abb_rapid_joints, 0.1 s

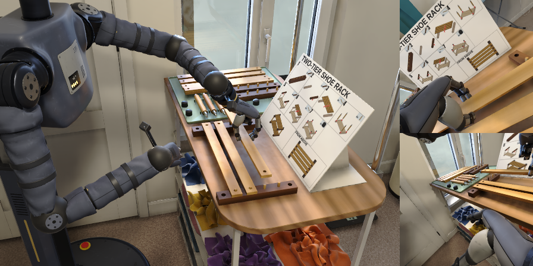R joints 6 12 -37 105 59 -69 6, 311 87 10, -57 47 -68, 66 75 -4, 96, tips 15 -12 123, 21 106 124, 4 106 125, -13 107 122, -28 104 102. L joints 63 30 -76 95 31 -87 83, 600 132 82, -1 -1 -100, -93 -36 1, 28, tips 14 -23 124, 23 -65 126, 6 -66 126, -10 -43 55, -22 -42 51. Torso joints 767. Base. Camera 587 -968 806, -10 83 -55, 99 12 -1
T_ROB_R: MoveAbsJ [6.4,12.2,-37.3,105.3,59.3,-69.5,5.6], vmax, fine, tool0;
T_ROB_R: g_MoveTo 96.0;
T_ROB_R: Set_thumb [15.0,-12.1,123.1];
T_ROB_R: Set_index [21.1,105.7,124.2];
T_ROB_R: Set_middle [4.0,106.3,125.3];
T_ROB_R: Set_ring [-12.5,106.7,121.6];
T_ROB_R: Set_little [-28.1,104.4,102.2];
T_ROB_L: MoveAbsJ [63.0,30.2,-76.0,94.9,31.0,-86.5,83.1], vmax, fine, tool0;
T_ROB_L: g_MoveTo 27.9;
T_ROB_L: Set_thumb [14.1,-22.7,124.2];
T_ROB_L: Set_index [23.4,-65.4,125.6];
T_ROB_L: Set_middle [6.2,-65.8,125.6];
T_ROB_L: Set_ring [-10.0,-43.3,55.4];
T_ROB_L: Set_little [-21.9,-41.7,50.6];
Set_torso [767.5];
Set_base [0.0,0.0,0.0];

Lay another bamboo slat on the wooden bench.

T_ROB_R: Set_thumb [14.9,-12.0,123.1];
T_ROB_L: MoveAbsJ [61.6,28.8,-76.7,92.4,29.5,-83.1,82.2], vmax, fine, tool0;
T_ROB_L: g_MoveTo 13.5;
T_ROB_L: Set_thumb [14.4,-31.7,122.4];
T_ROB_L: Set_index [22.8,-60.7,124.4];
T_ROB_L: Set_middle [5.9,-61.4,123.6];
T_ROB_L: Set_ring [-10.2,-43.6,55.3];
T_ROB_L: Set_little [-21.5,-41.7,50.5];
Set_base [-0.3,0.0,0.0];
